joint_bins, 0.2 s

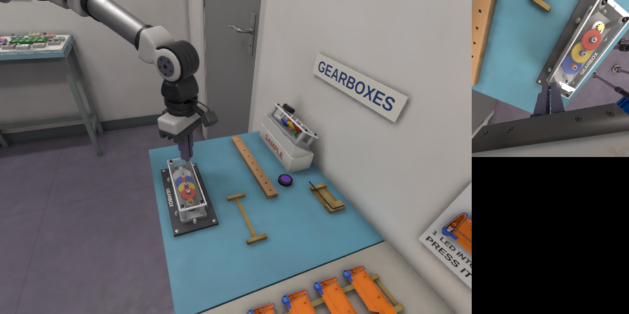R joints -27 105 107 120 85 68 0, 608 -203 69, 0 0 -100, -100 -1 0, 4. Torso joints 644. Base. Camera 241 -512 444, 70 33 -63, 47 -88 5

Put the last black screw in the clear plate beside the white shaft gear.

127 126 126 128 129 130 202 1 128 128 128 128
